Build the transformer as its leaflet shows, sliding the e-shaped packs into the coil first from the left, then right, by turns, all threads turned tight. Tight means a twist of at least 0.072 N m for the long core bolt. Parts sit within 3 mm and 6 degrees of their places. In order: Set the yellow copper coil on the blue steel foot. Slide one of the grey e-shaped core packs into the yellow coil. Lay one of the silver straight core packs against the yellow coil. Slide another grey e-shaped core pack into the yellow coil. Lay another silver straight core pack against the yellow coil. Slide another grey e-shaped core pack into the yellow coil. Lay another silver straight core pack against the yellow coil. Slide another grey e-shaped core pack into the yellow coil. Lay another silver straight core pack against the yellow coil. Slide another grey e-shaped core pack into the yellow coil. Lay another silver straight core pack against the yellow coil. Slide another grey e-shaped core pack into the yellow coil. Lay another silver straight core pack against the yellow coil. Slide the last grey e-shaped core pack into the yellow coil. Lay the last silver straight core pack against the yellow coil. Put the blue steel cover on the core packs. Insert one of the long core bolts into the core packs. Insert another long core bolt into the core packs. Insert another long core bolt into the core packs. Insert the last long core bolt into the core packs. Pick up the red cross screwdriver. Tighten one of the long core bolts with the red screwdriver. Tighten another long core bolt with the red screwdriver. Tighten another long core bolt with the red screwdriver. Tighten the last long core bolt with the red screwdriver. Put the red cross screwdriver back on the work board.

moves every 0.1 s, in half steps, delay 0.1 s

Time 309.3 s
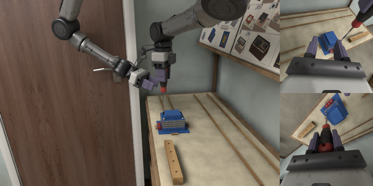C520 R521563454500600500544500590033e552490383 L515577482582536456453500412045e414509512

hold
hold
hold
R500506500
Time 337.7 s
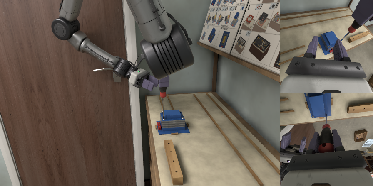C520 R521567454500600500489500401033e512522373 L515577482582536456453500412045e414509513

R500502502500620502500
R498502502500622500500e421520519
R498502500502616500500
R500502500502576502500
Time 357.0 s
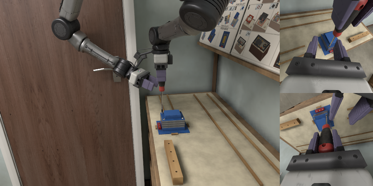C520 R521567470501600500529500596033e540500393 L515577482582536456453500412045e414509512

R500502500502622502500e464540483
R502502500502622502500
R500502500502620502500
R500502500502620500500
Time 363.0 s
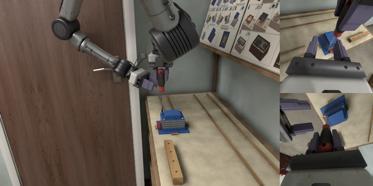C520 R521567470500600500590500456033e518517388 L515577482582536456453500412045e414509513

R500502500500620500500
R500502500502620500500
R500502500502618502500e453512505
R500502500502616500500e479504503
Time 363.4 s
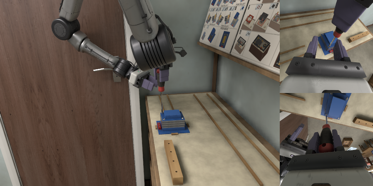C520 R521567470500600500524500403033e505521390 L515577482582536456453500412045e414509513

R500502500502616502500e492502501
R500502500500614500500e498502500
R498502502500582500500e502500500
R498502502500538500500
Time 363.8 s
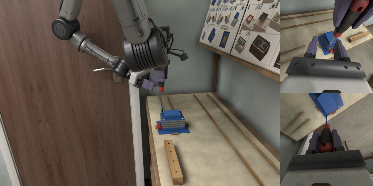C520 R521567470500600500446500416033e505521390 L515577482582536456453500412045e414509512

hold
R500502500
hold
R500500500502490500500
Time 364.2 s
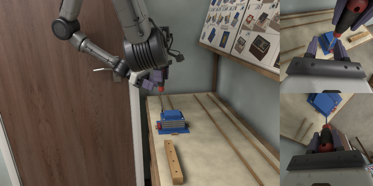C520 R521567470500600500439500421033e505521390 L515577482582536456453500412045e414509512

R498496500500478500500
R500494502500446500500
R500496502500410500500e557482494
R500498500500388500500
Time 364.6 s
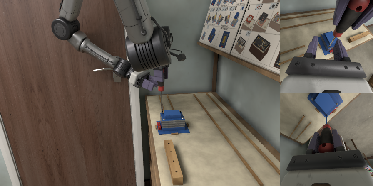C520 R521566470500600500462500407033e511520389 L515577482582536456453500412045e414509513

R500498500500382502500
R500498502500382502500
R502500500500382500500e562464503
R502500500500382500500
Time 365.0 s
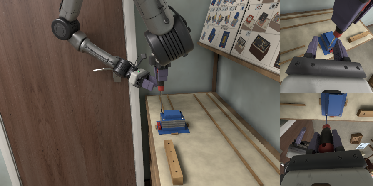C520 R521566470500600500545500410033e524514389 L515577482582536456453500412045e414509513

R500500500500382500500
R498498502500382500500
R500498500500382500500e550458515
R502498500500382500500
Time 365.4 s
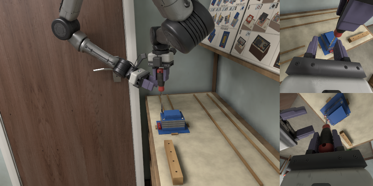C520 R521566470500600500597500475033e535506391 L515577482582536456453500412045e414509512

R502500500500382500500
R498500500500382500500
R500498500500382500500
R500498502500382500500
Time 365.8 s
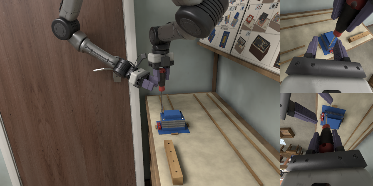C520 R521567470500600500582500557033e542497394 L515577482582536456453500412045e414509512

R500498502500382500500e528454528
R500500500500382500500
R500500500500382500500
R500500500500382500500
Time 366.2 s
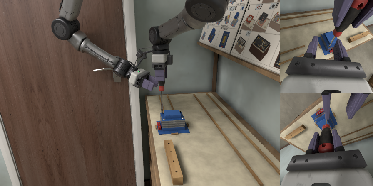C520 R521566470500600500511500599033e547488400 L515577482582536456453500412045e414509512

R500498502500380500500e511472520
R500498500500382500500e508482513
R498500500500384500500e502498502
R500502500500416500500e497508495
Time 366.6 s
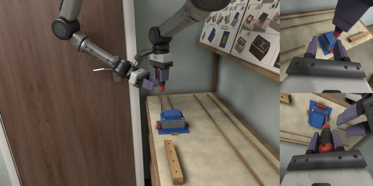C520 R521566470500600500432500574033e549484402 L515577482582536456453500412045e414509513

R500506500500462500500e491518491
R500506500500526500500e483536477
R500504500502582500500
R500502500502612500500
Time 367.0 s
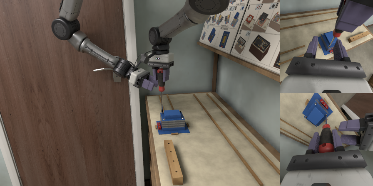C520 R521567470500600499425501566033e546490399 L515577482582536456453500412045e414509512

R500502500502620502500
R500502502502622502500
R500502500502624500500
R500502502502622500500
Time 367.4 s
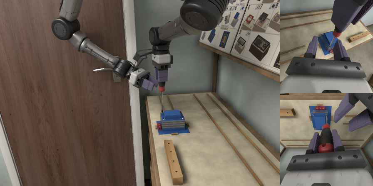C520 R521567470501600500501500600033e540499394 L515577482582536456453500412045e414509512

R502502500502622502500
R502502500502622502500
R500502500502622500500
R500502500500620500500
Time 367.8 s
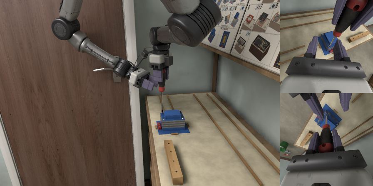C520 R521567470500600500578500563033e531508390 L515577482582536456453500412045e414509512

R500502500502620502500
R502502500502620502500e450532493
R500502500502618500500e458524496
R500502502500618500500
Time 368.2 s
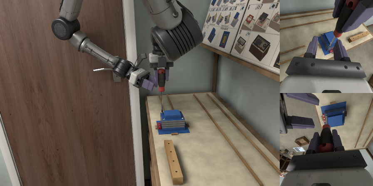C520 R521567470500600500598500481033e521515388 L515577482582536456453500412045e414509512

R500502500500618500500
R500502500502620500500
R500502500502622500500e437524505
R500502500502620502500e452516507
